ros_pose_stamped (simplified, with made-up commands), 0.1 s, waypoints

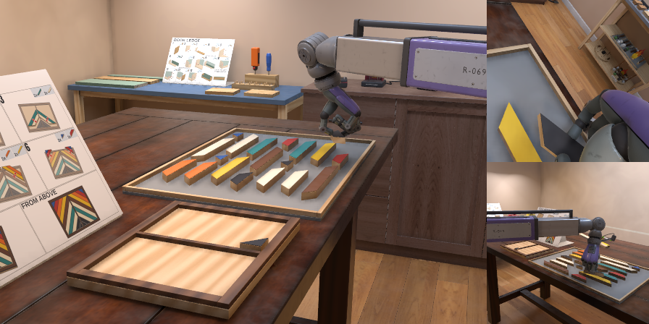R 542 -382 57, 21 7 -98, -91 -35 -22, 3, tips 18 29 106, 18 62 104, 7 32 73, -8 28 67, -16 30 59. Base. Camera 283 1054 392, 32 -91 -27, -94 -33 1
pose: {position: {x: 0.5418, y: -0.3824, z: 0.0568}, orientation: {x: -0.818, y: 0.565, z: -0.065, w: 0.088}}
gripper: {position: 0.0028}
thumb: {thumb_x: 0.0184, thumb_y: 0.0292, thumb_z: 0.1057}
index: {index_x: 0.0184, index_y: 0.0625, index_z: 0.1045}
middle: {middle_x: 0.0069, middle_y: 0.0315, middle_z: 0.0732}
ring: {ring_x: -0.0079, ring_y: 0.0282, ring_z: 0.0675}
little: {little_x: -0.0162, little_y: 0.0300, little_z: 0.0586}
base: {forward: 0.0000, left: 0.0000, turn_left: 0.000}

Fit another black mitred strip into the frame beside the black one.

pose: {position: {x: 0.5469, y: -0.2900, z: 0.0568}, orientation: {x: -0.891, y: 0.439, z: -0.053, w: 0.103}}
gripper: {position: 0.0000}
thumb: {thumb_x: 0.0186, thumb_y: 0.0376, thumb_z: 0.1006}
index: {index_x: 0.0204, index_y: 0.0539, index_z: 0.1007}
middle: {middle_x: 0.0069, middle_y: 0.0318, middle_z: 0.0712}
ring: {ring_x: -0.0079, ring_y: 0.0284, ring_z: 0.0641}
little: {little_x: -0.0162, little_y: 0.0310, little_z: 0.0581}
base: {forward: 0.0007, left: 0.0001, turn_left: 0.000}
